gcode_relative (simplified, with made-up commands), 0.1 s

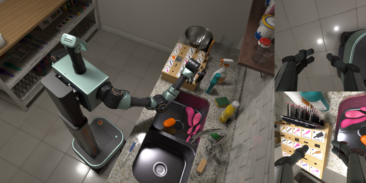R 634 -464 1097, 45 3 -89, -83 -36 -42, 61, tips 0 -40 145, 12 38 146, -12 39 147. L 131 352 386, 8 13 -99, -2 -99 -14, 32, tips 0 25 145, 12 -24 147, -12 -23 146. Base. Camera -308 -685 2193, 44 33 -84, 64 -77 4

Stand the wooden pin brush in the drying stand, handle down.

T1 G91 G1 X0.3 Y0.1 Z-0.2
T2 G91 G1 X0.0 Y0.0 Z0.0 A0.0 B0.0 C0.0 S32.4
